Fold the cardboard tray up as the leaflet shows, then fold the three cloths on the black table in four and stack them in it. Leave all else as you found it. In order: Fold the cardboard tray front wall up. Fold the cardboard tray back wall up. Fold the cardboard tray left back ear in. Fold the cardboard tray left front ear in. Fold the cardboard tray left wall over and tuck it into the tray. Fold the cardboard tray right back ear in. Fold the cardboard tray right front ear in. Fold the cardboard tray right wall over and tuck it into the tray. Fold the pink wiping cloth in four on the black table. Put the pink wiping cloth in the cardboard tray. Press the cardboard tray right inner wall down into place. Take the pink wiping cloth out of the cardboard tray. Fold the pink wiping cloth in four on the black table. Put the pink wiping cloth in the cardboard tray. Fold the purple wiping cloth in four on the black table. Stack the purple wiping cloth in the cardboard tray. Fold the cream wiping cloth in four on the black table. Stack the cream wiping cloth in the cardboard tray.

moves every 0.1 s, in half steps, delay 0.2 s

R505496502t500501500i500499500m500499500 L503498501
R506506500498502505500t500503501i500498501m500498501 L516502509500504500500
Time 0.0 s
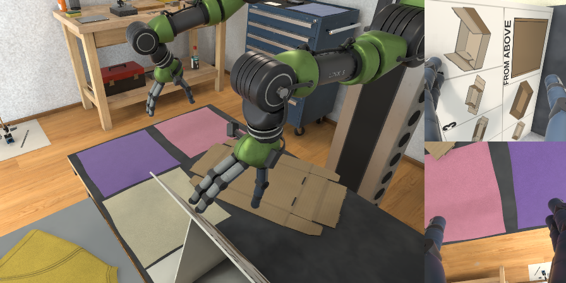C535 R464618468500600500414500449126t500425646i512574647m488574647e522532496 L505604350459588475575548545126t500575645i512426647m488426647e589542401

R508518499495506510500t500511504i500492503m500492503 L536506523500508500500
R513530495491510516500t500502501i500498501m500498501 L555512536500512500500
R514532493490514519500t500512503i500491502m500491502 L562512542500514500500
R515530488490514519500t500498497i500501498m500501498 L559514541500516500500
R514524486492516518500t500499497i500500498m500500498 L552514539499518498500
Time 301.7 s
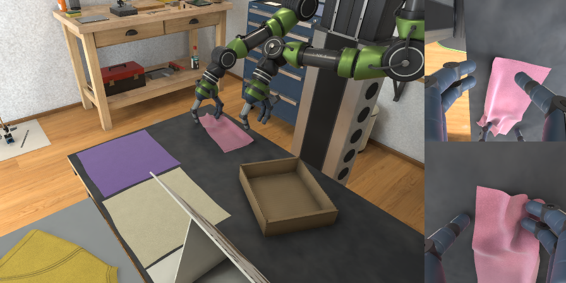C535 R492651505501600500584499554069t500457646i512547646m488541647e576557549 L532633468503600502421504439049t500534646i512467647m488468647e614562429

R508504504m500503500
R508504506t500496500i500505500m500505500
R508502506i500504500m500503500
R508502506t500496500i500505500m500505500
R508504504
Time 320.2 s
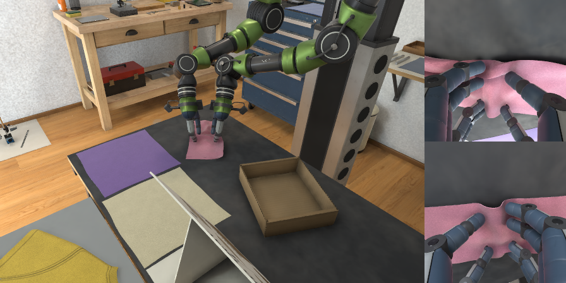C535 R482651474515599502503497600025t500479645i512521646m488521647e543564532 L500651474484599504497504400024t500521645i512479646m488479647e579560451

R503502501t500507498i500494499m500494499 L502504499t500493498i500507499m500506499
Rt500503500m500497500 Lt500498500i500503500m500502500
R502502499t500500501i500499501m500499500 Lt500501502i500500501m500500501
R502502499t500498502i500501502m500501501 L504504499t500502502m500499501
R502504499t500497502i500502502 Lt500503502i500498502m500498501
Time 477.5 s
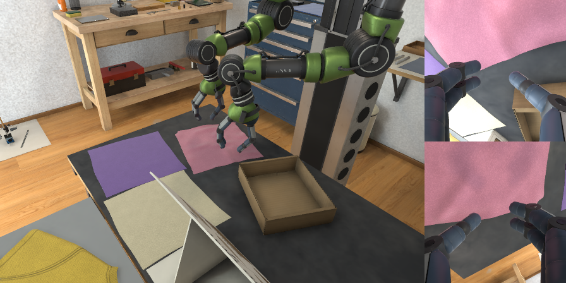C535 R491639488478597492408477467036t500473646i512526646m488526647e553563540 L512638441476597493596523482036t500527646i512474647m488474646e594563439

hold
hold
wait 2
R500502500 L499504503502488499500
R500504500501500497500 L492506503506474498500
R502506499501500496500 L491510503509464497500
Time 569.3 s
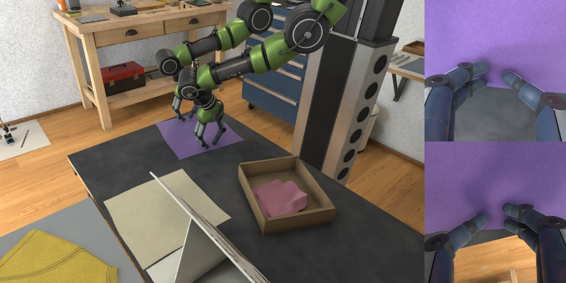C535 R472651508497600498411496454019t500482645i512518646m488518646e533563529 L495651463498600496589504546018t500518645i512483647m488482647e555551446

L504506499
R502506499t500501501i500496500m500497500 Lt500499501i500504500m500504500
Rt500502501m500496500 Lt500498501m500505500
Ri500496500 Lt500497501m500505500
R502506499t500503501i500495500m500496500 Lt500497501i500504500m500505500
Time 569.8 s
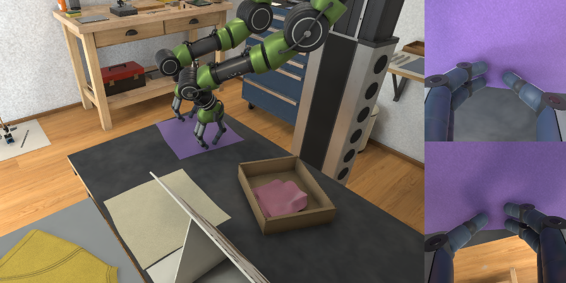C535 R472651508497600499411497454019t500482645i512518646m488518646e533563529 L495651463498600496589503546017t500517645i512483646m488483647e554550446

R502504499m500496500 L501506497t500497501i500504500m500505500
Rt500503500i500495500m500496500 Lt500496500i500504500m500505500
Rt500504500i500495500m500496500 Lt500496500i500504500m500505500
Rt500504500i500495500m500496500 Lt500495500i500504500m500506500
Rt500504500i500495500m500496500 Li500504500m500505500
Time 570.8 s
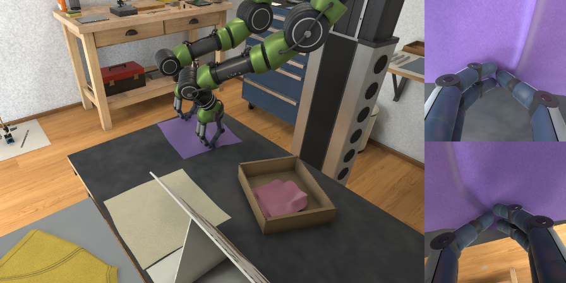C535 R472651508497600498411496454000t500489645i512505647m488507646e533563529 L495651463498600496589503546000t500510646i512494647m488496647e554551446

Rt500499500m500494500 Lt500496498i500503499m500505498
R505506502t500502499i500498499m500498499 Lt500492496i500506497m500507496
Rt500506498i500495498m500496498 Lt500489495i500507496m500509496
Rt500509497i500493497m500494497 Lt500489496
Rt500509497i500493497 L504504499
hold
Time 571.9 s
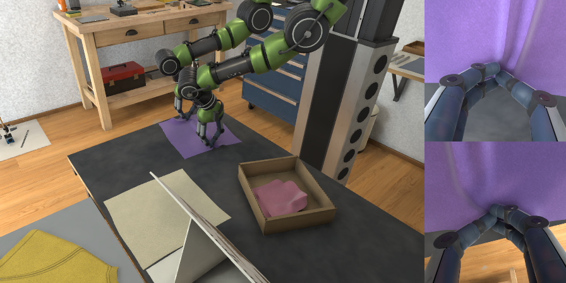C535 R472651508497600498411496454000t500493645i512502647m488501646e533563529 L495651463498600496589503546000t500509646i512497646m488498647e554551446

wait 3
R505498502499500503500 L506498498498498501500
R508490504498500505500 L506490498496498501500
R508484504498500507500 L508486499495498504500
R505482502498500507500 L506484500495500504500i500504498
R506486500498500505500t500503498i500498498m500500499 L506486500t500495497i500500499m500504497
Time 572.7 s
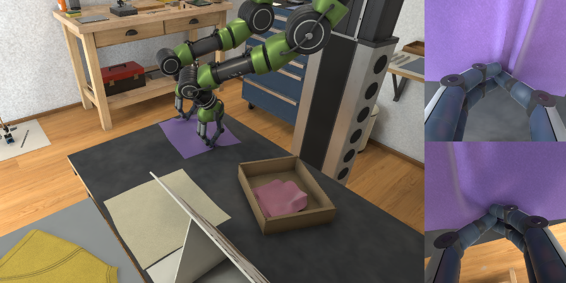C535 R472650508495600497411494454000t500493644i512501646m488501646e534563529 L495650463498600495588504547000t500507646i512499645m488498647e555552446

R504490501t500499500i500504500m500504500 L504490501t500499499i500497500m500499498
R502494499499500503500t500490501i500514500m500513501 Lt500509500i500486501m500487499
Rt500490501i500514500m500513501 Lt500511500i500487501m500486499
R502500499 Lm500487500
L502498499t500504500m500494500
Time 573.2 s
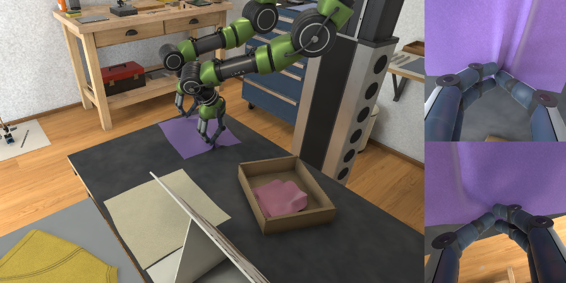C535 R472648508492600496412491454002t500489645i512508646m488508646e538563531 L496648463496600493588506546001t500511645i512492646m488492646e559553446

hold
Rt500496500i500505500m500505500 Lt500504500i500495500m500497500
Rt500496500m500504500
hold
L502500499
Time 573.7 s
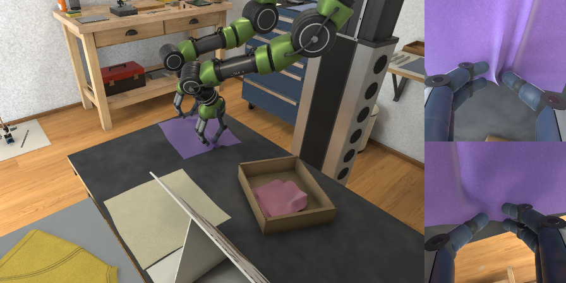C535 R472648508492600496412491454019t500482645i512517646m488517647e538563531 L496648463496600493588506546019t500519645i512483646m488482646e559553446

Rt500495500i500504500m500504500 Lt500504500i500496500m500495500
Rt500496500m500504500 Li500496500
R502500499 L502500499
hold
hold
hold
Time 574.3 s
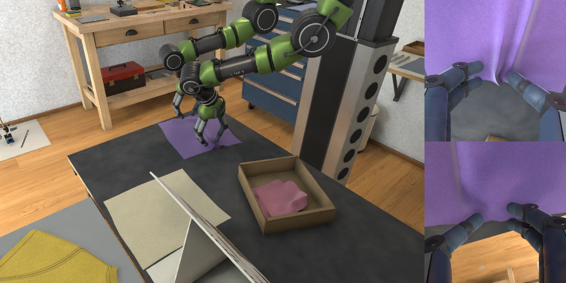C535 R472648508492600496412491454030t500476645i512523646m488523647e538563531 L495648463496600493588506546030t500524645i512477646m488477646e559553446

R504502499501500497500t500499500i500501500m500501500 L503504501t500499500i500501500m500501500
R506506498502502495500t500498500i500502500m500502500 L503508501502500499500t500496499i500504499m500503499
R508510497502504493500 L503512501503500497500t500499500i500501500m500500501
R508510497502504493500 L504510501t500497499i500503499m500502499
R506506498 L504506501503500497500t500501500i500500501m500499500
L502502499t500497500i500502500m500503500
R504500501 L502500499t500494499i500504499m500504499
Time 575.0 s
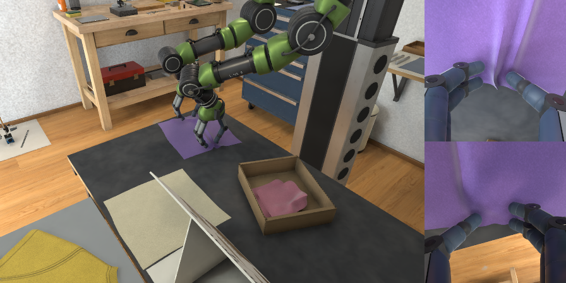C535 R473650508495600497411494455034t500474645i512525646m488525647e536563530 L496650463498600495588505546027t500522645i512479646m488477646e557552446

Lt500501501i500499500m500501501
hold
hold
hold
hold
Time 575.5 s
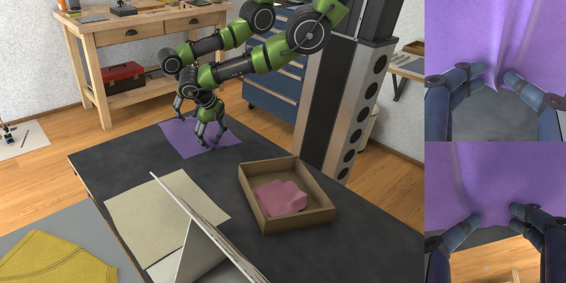C535 R473650508496600497410495456034t500474645i512525646m488525647e536563530 L496650463498600495588504546024t500521645i512480646m488479646e556552446

R502500499t500498500i500502500m500502500 L502500499t500502500i500498500m500498500
R502502499 L502504499
R502504499 L502506499
R502506499 L504508499
R502508499t500498500i500502500m500502499 L504510499t500503500i500498500m500498500
Rt500497501m500502500
R502506499t500495501i500503500m500503500 Lt500506501i500497500m500497500
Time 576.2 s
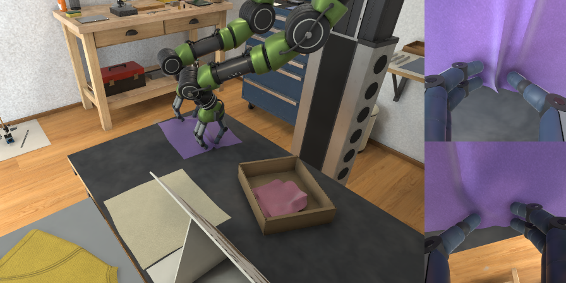C535 R473651508496600498410495456037t500473645i512527646m488527647e535563530 L496651463499600495588503546030t500524645i512477646m488477647e555551446

Rt500494501 L502506499t500507502
Rt500503501i500496500m500495500 Lt500499502i500504501m500505500
Rm500495500 Lt500498501i500504500
R504504501m500495500 Lt500497501i500505500
Rt500504500i500496500m500495500 L504506499t500496501i500506500m500506500
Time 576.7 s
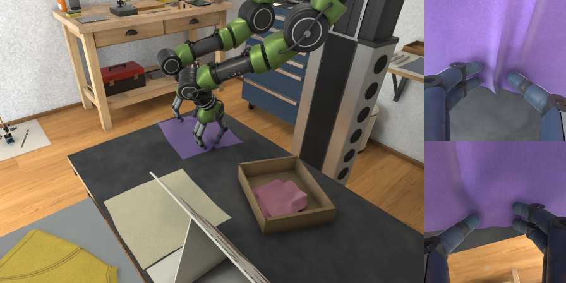C535 R473651508497600498410496456040t500472645i512529646m488529647e534563529 L495651463499600496589503546033t500525645i512475647m488475647e554550446

Rt500505500i500496500m500495500 Lm500505500
Ri500496500m500495500 Lt500496500i500505500m500506500
Ri500496500m500495500 Lt500495500i500505500m500506500
Rt500504500i500496500m500495500 Lt500495500i500505500m500506500
Rt500504500i500496500m500495500 L501504497t500495500i500505500m500506500
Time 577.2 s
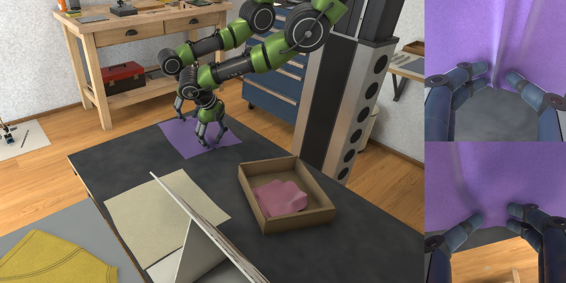C535 R474651508497600498410496456028t500477645i512522646m488521647e535563530 L496651464499600496589503546021t500522646i512483647m488484647e554551446

Rt500504500i500496500m500495500 Lt500495500i500505500m500506500
Rt500504500i500496500m500495500 L501506497i500505500m500506500
Ri500496500m500495500 Lt500496500i500505500m500506499
Rt500504501i500496501m500495500 Lt500495500i500505500m500507499
R502506499i500496501m500495500 Li500505500m500506500
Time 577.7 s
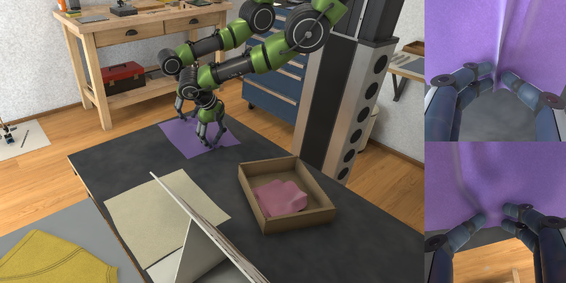C535 R474651508497600498410496456017t500481645i512517646m488514647e535563530 L496651463499600496588503546008t500516645i512489647m488492647e554551446

Rt500504501i500495500m500495500 Lt500496500i500505500m500505500
R499506498t500505500i500494500m500495500 Lt500496500i500505500m500503500
R499506498t500505500i500494500m500494500 Lt500495500i500505500
Rt500505500i500494500m500494500 Lt500499500i500502500
Rt500505500i500494500m500494500 Lt500495498i500504498m500505498
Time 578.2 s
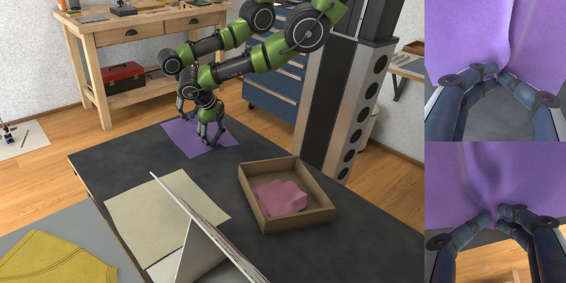C535 R474651508497600498410496456007t500485646i512510647m488507647e535563530 L495651463498600496588503546000t500512646i512495647m488498647e554551446

Rt500505500i500493500 Lt500492497i500507497m500508497
Rt500506499i500494499 Lt500490496i500508497m500508496
R503506501t500505498i500496498m500496498 L504506499i500507497
Rt500508497i500495497m500493497
Rt500511495i500493496m500491495
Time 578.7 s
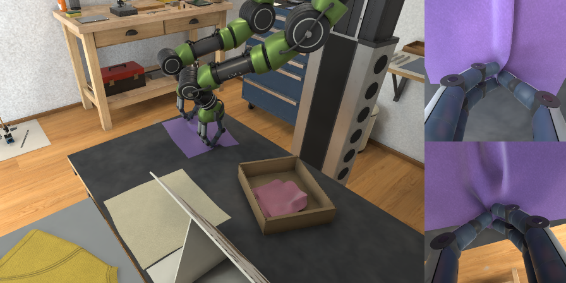C535 R473650508496600498410496456000t500487646i512503648m488503648e535563530 L495651463498600496588503546000t500512646i512497647m488498647e554551446

R503504501t500510496m500492496
R503504501
hold
R503506501
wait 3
L504508499
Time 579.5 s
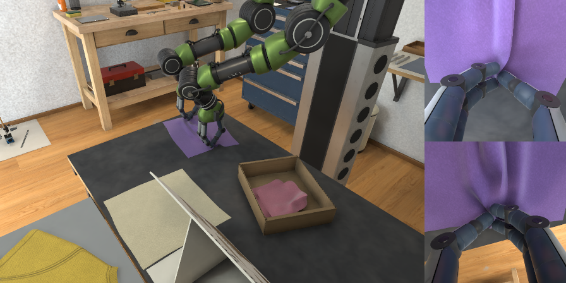C535 R473651508496600498411495456000t500489645i512502647m488502647e535563530 L495651463498600496588503547000t500511645i512497647m488498647e554551446

hold
L504506499
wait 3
R503504501t500514494i500490495m500488495 L504504501499502503500t500486494i500510495m500512494
R503500501501500502500t500520490i500485492m500484492 L506500500501502504500t500481491i500515493m500516492
R503496501 L506496500502504506500t500480490i500515492m500516491
R504492501499500503500m500484492 L506492498502504506500
R504488501498500505500 L504486499499504509500
R504484501495500510500 L504484501497502510500m500515492
R504480501494500513500 L504480501496500512500
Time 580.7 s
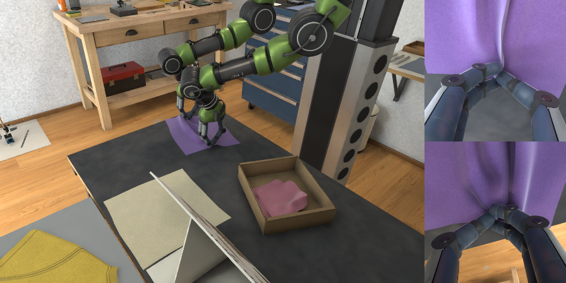C535 R473650508495600498411495456000t500491645i512501646m488500646e536563530 L496650463496600497589505545000t500510645i512498646m488500647e558553445

R504478501494500513500 L504478501494500513500
R502476499494500513500 L503476501492500513500
R502476499495500515500 L503476501492500513500
R499476498493500515500 L502476499493500515500
R502476499493500515500 L501476497493500515500
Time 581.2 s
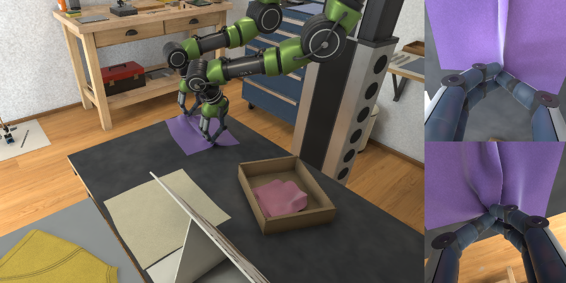C535 R474646508487599494411486456000t500491645i512501646m488500646e543564533 L496646463487599493589514544000t500510645i512499646m488500646e566557445

R501482497 L501482497
R504490499 L502490499498500507500
R502496499499500503500
hold
hold
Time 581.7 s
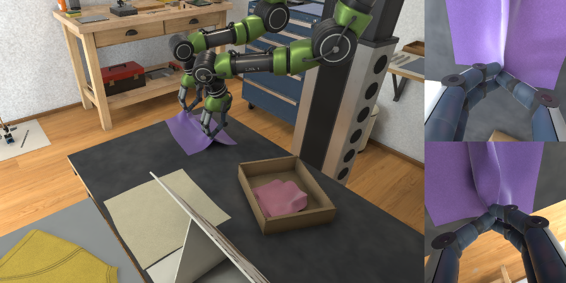C535 R473642507479597490413476457000t500491645i512501646m488500646e548563535 L495642463479597489587524543000t500510645i512499646m488500646e573559444

hold
hold
hold
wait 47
R503490501499502504500 L500490500497502503500
R504480501496504508500 L499480498496504508500
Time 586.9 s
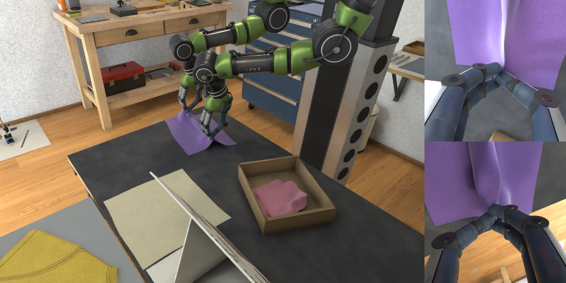C535 R473642508478597489413476457000t500491645i512501646m488500646e549563535 L495642463478597489587524543000t500510645i512499646m488500646e573559444

R507474502495508510500 L497474497495508510500
R507472502494508513500 L498474494494508513500
R507472502494508513500 L494472496494508513500
R506472500494508513500 L492472494494508513500
R506470500494512513500 L489470493496510512500
